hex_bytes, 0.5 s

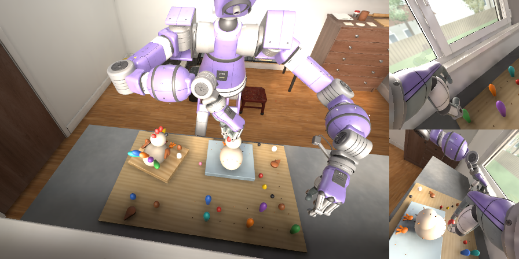R 128 530 473, -1 100 -3, 89 -1 -45, 5, tips 15 31 124, 17 57 126, 7 45 64, -10 43 56. L 327 570 239, -36 90 -26, 41 40 82, 26, tips 17 -18 106, 16 -75 108, 6 -43 74, -10 -40 66. Base. Camera 728, 0 72 70, 100 0 0

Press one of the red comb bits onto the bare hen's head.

A6982A8A07EB7E267DFFF800800800800800800800800800800800800800800800800800800B9D800800800800800800800800800800800800800800800
